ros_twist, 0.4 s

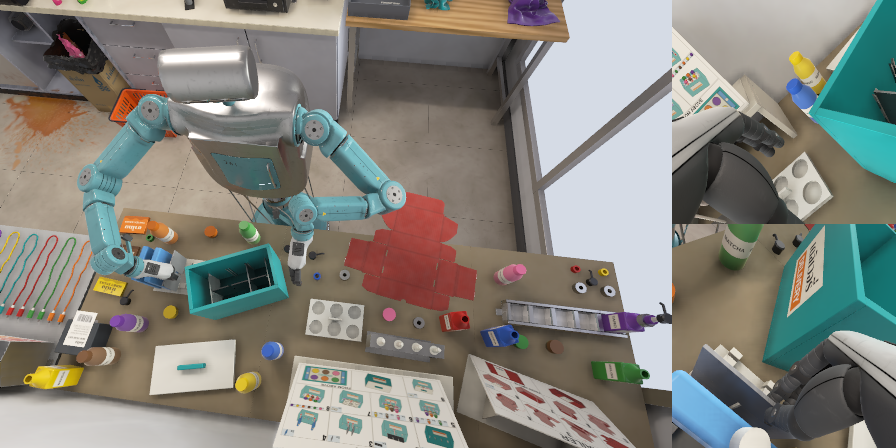R 486 -253 136, 0 -26 -97, 0 97 -26, 0, tips 15 41 124, 22 54 126, 4 54 125. L 419 220 236, 0 0 -100, -100 0 0, 96, tips 15 12 123, 21 -106 124, 4 -106 125. Base. Camera 661 376 1205, -38 -5 -93, -12 99 -1

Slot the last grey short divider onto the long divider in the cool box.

right_twist: {linear: {x: 0.000, y: 0.012, z: 0.142}, angular: {x: 0.53, y: 0.00, z: 0.00}}
right_gripper: {position: 0.000}
right_thumb: {thumb_x: 0.000, thumb_y: -0.002, thumb_z: 0.003}
right_index: {index_x: 0.000, index_y: 0.000, index_z: 0.000}
right_middle: {middle_x: 0.000, middle_y: 0.000, middle_z: 0.000}
left_twist: {linear: {x: 0.000, y: 0.000, z: 0.000}, angular: {x: 0.00, y: 0.00, z: 0.00}}
left_gripper: {position: 0.096}
left_thumb: {thumb_x: 0.000, thumb_y: 0.000, thumb_z: 0.000}
left_index: {index_x: 0.000, index_y: 0.000, index_z: 0.000}
left_middle: {middle_x: 0.000, middle_y: 0.000, middle_z: 0.000}
cmd_vel: {linear: {x: 0.000, y: 0.000}, angular: {z: 0.000}}
